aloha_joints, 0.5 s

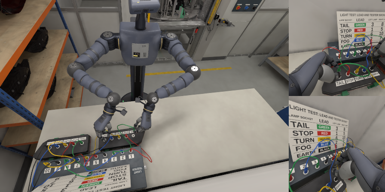R joints 84 36 -90 88 35 -82 111, 699 -223 183, 34 7 -94, 65 -74 18, 6, tips 15 32 124, 15 62 125, 7 44 74, -10 41 67, -21 39 60. L joints 86 20 -100 85 44 -43 112, 652 -60 152, 10 -59 -80, -98 -18 1, 1, tips 14 -35 124, 16 -58 126, 7 -45 63, -10 -43 56, -22 -41 52. Torso joints 743. Base. Camera 966 -74 908, -60 10 -79, 8 99 6
[1.495, 0.344, -1.750, 1.487, 0.763, -0.758, 1.958, 0.01, 0.014, -0.035, 0.124, 0.016, -0.058, 0.126, 0.007, -0.045, 0.063, -0.010, -0.043, 0.056, -0.022, -0.041, 0.052, 1.462, 0.622, -1.564, 1.530, 0.604, -1.434, 1.935, 0.06, 0.015, 0.032, 0.124, 0.015, 0.062, 0.125, 0.007, 0.044, 0.074, -0.010, 0.041, 0.067, -0.021, 0.039, 0.060, 0.743, 0.000, 0.000, 0.000]

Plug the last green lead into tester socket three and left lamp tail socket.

[1.432, 0.309, -1.747, 1.417, 0.708, -0.722, 1.963, 0.00, 0.016, -0.042, 0.122, 0.017, -0.050, 0.123, 0.007, -0.045, 0.062, -0.011, -0.042, 0.056, -0.021, -0.042, 0.051, 1.523, 0.655, -1.629, 1.610, 0.647, -1.501, 1.777, 0.06, 0.015, 0.031, 0.124, 0.015, 0.062, 0.125, 0.007, 0.044, 0.073, -0.010, 0.040, 0.066, -0.021, 0.039, 0.061, 0.743, 0.000, 0.000, 0.000]
